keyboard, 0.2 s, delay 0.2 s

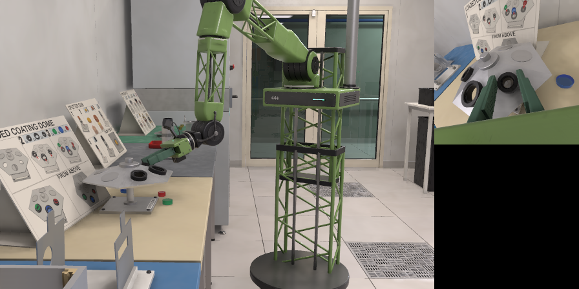R -223 296 1426, -79 33 -52, -50 15 85, 38. Base. Camera 417, 0 16 99, 100 0 0

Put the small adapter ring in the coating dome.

> z11
